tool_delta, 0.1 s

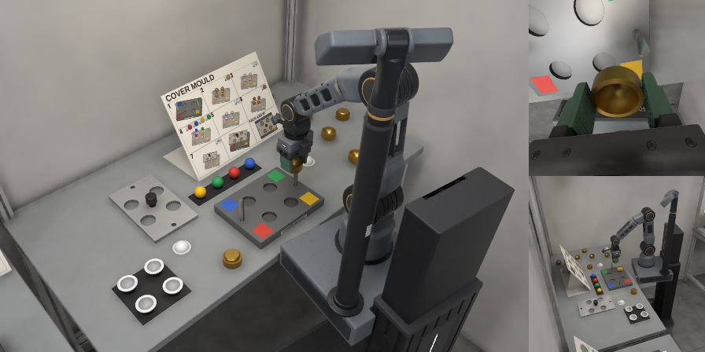R 93 930 1146, -1 100 1, 72 0 69, 54. Base. Camera 1967, 0 65 76, 100 -1 0

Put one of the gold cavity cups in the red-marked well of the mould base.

R489445507501500500490 B500500500
